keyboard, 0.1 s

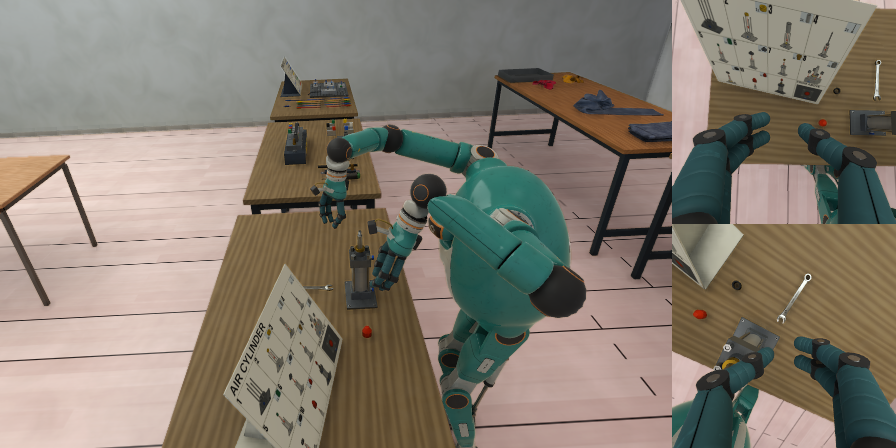R -37 677 1168, -13 99 -4, -56 -4 83, 21, tips 0 -20 145, 12 19 146, -12 19 147. L 75 603 779, -42 91 -2, -1 2 100, 30, tips 0 24 146, 12 -23 147, -12 -23 147. Base. Camera 940, -2 51 86, 100 3 0

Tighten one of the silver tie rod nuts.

R> d2 f1 s1 i1 q4 x1 L> x1
